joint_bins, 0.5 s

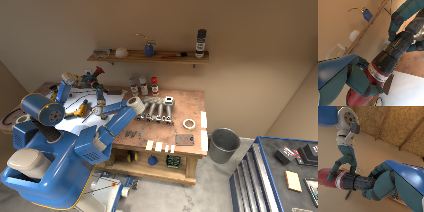R joints 92 56 -95 132 -31 -88 124, 575 -9 314, 91 36 -20, 24 -7 97, 32, tips 15 22 124, 21 71 125, 4 69 126. L joints 63 33 -14 106 41 -96 15, 640 99 303, 34 0 -94, -84 46 -30, 54, tips 17 -12 125, 22 -81 125, 5 -82 126. Torso joints 599. Base. Camera -309 -722 1064, 69 18 -70, 19 -98 -7

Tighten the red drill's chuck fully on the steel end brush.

126 126 99 105 50 132 116 47 128 128 128 128 128 128 128 128 128 128 128 128 128 128 128 128 104 128 128 128 128 128 128 128 128 128 128 128 128 128
